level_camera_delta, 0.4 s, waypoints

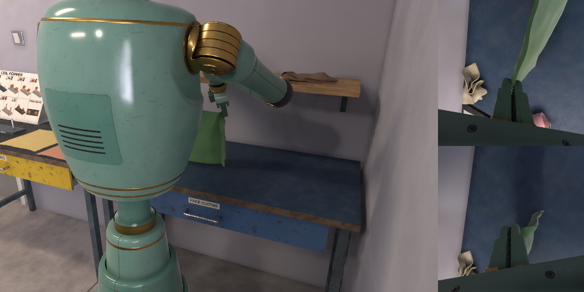R 30 363 1301, 21 89 40, 15 37 -92, 3. L -161 361 1377, 14 91 39, -33 42 -85, 3. Base. Camera 1390, 1 36 93, 100 -2 0

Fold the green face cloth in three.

R488525470495500499498 L489527471495500500497 B500500500
